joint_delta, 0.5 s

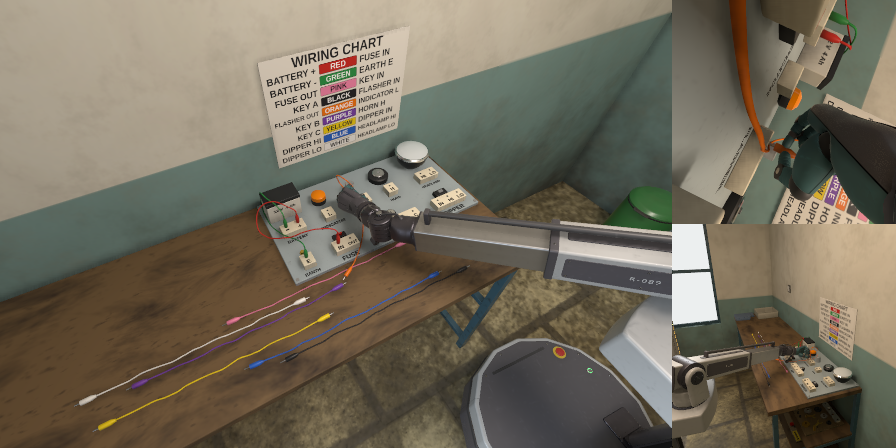R joints -42 75 265 -86 -38 18, 797 470 62, 77 -55 -32, 58 82 1, 0, tips 15 38 104, 20 56 103, 7 33 70, -8 29 64, -17 31 57. Torso joints 634. Base. Camera 80 807 841, 61 -23 -76, -39 -92 -3

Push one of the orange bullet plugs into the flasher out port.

R500499502498501502500t503512492i502489492m500500501r500500500l500500500 B500500500
